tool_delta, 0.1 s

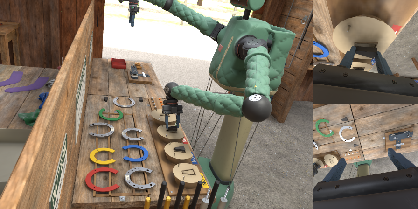R -134 294 1808, 0 100 0, -20 0 98, 110. L 200 726 1215, 15 91 -39, 98 -9 18, 51. Base. Camera 1664, 7 44 89, 99 -15 0

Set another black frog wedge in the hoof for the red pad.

R500500500 L503499507500500500496 B500500500
